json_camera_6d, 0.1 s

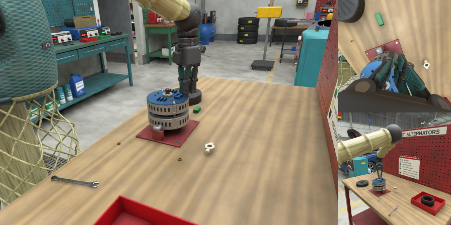R 66 -85 824, 4 91 42, 45 36 -82, 9. Camera 424, -4 -90 -42
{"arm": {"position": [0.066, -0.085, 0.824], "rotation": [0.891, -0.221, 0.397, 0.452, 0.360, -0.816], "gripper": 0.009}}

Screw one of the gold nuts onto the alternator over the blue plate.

{"arm": {"position": [0.067, -0.083, 0.818], "rotation": [0.999, -0.034, -0.021, -0.005, 0.416, -0.909], "gripper": 0.006}}
